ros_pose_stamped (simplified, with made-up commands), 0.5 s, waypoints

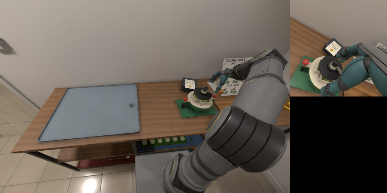R 392 -242 304, 1 19 -98, 96 -26 -4, 70, tips 13 -2 105, 20 81 106, 6 80 106. Base. Head -6 47. Camera 18 150 662, 68 -7 -73, -10 -99 0
pose: {position: {x: 0.3919, y: -0.2417, z: 0.3040}, orientation: {x: -0.792, y: -0.604, z: -0.061, w: 0.072}}
gripper: {position: 0.0699}
thumb: {thumb_x: 0.0127, thumb_y: -0.0020, thumb_z: 0.1049}
index: {index_x: 0.0203, index_y: 0.0808, index_z: 0.1057}
middle: {middle_x: 0.0055, middle_y: 0.0802, middle_z: 0.1056}
base: {forward: 0.0000, left: 0.0000, turn_left: 0.000}
head: {pan: -0.101, tilt: 0.820}

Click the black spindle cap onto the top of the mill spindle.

finished: true
